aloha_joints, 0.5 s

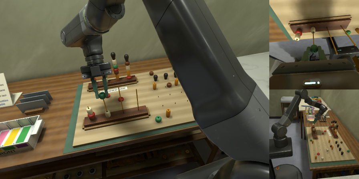R joints -32 50 63 18 92 34, 491 279 170, -50 4 -86, -9 -100 0, 27. Torso joints 472. Base. Camera 16 243 533, 77 -16 -61, -27 -96 -9
[-0.564, 0.867, 1.099, 0.310, 1.607, 0.599, 0.24, 0.472, 0.000, 0.000, 0.000]

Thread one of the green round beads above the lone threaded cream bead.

[-0.565, 0.970, 1.143, 0.309, 1.457, 0.553, 0.21, 0.473, 0.000, 0.000, 0.000]
